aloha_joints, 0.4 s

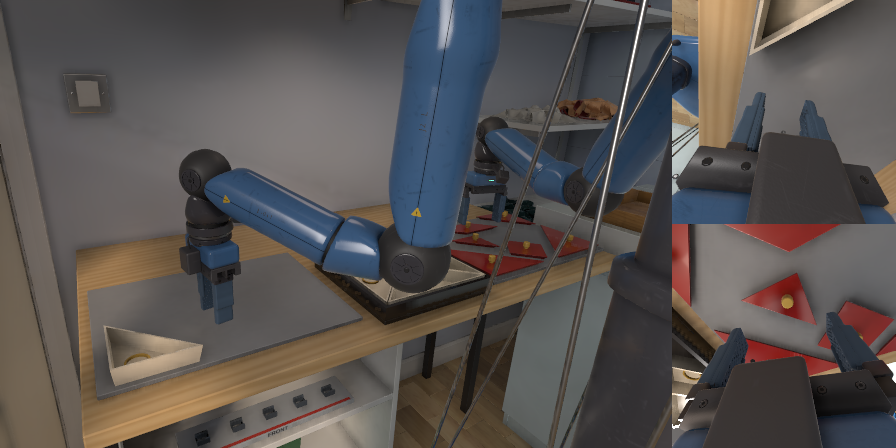R joints -2 18 91 0 -109 2, 540 -199 87, 0 0 -100, 0 -100 0, 94. L joints 56 -4 115 1 -111 58, 263 478 66, 1 -1 -100, 92 40 0, 43. Torso joints 734. Base. Camera -385 472 438, 90 -27 -33, -28 -96 3
[0.969, -0.074, 2.002, 0.011, -1.929, 1.018, 0.46, -0.035, 0.314, 1.580, 0.001, -1.895, 0.035, 1.00, 0.734, 0.000, 0.000, 0.000]

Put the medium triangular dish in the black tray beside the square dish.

[1.184, 0.115, 1.763, 0.002, -1.879, 1.331, 0.46, -0.035, 0.314, 1.581, 0.000, -1.895, 0.035, 1.00, 0.734, 0.000, 0.000, 0.000]
